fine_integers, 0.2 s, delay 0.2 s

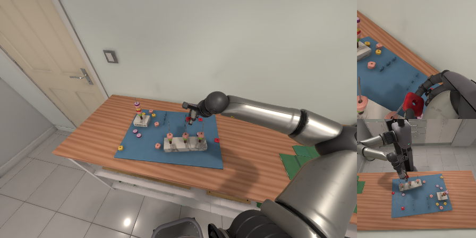R 491 -153 236, 2 39 -92, 94 -31 -11, 14, tips 14 21 91, 15 56 91, 6 38 53, -8 36 47. Base. Camera 130 -20 635, 68 -16 -72, -23 -97 0
49066,-15326,23602,-22921,-16218,-3499,1353,1432,2077,9106,1489,5563,9133,555,3816,5250,-828,3577,4718,0,0,0

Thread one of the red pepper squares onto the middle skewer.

49650,-14106,23534,-22929,-16200,-3582,7,1460,2811,8810,1632,4747,8826,556,3819,5242,-824,3503,4791,-6,-3,2
